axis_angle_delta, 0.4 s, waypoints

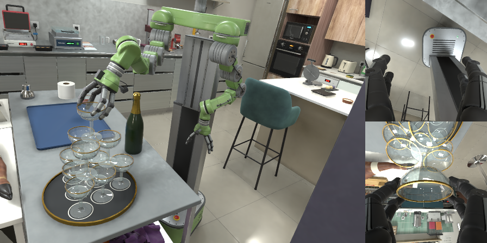R 784 10 372, 56 -14 -82, 25 97 0, 82, tips 19 -51 147, 18 47 147, -18 47 147, -18 -50 147. L 133 188 5, 0 0 -100, 0 -100 0, 126, tips 18 74 147, 18 -74 147, -18 -74 147, -18 74 147. Base. Camera 1354 654 744, -82 -40 -42, -49 86 14

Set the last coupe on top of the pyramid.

right position: 0.0 0.0 0.1; gripper: 9.9; thumb: 0.0 -0.8 0.0; index: 0.0 1.1 0.0; middle: 0.0 1.1 0.0; ring: 0.0 -0.9 0.0
left position: 0.0 0.0 0.0; rotation: 1.00 -0.04 0.02 0.1
base: 0.0 0.0 0.0
